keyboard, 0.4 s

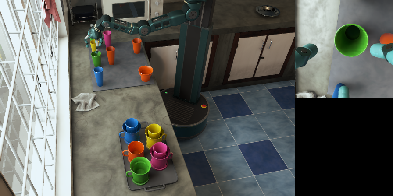R -362 1187 1758, -14 99 2, 98 14 -15, 88, tips 0 -52 152, 45 26 152, -45 26 152. Base. Camera 1375, 1 69 72, 100 -1 0

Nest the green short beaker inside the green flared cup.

> a1 f17 w12 l1
